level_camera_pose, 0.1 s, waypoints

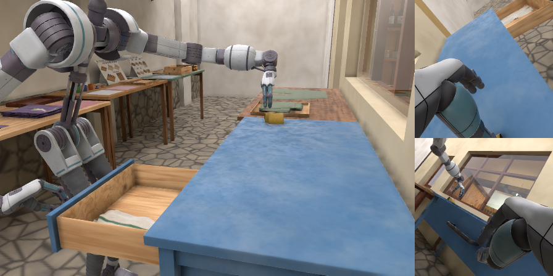R -510 528 1029, 67 65 36, 57 -76 31, 6, tips 21 45 153, 30 71 155, 6 72 154. L 313 325 1790, 0 100 -3, 11 3 99, 110, tips 21 7 153, 30 -123 155, 6 -123 154. Base. Camera 1272, 0 28 96, 100 2 0
R373632507567565536557424531006t500500500i500500500m500500500 L578581697500600497511503599110t500500500i500500500m500500500 B500500500

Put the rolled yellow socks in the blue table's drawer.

Rt501500500 L585583704499600501515499599110t500499500
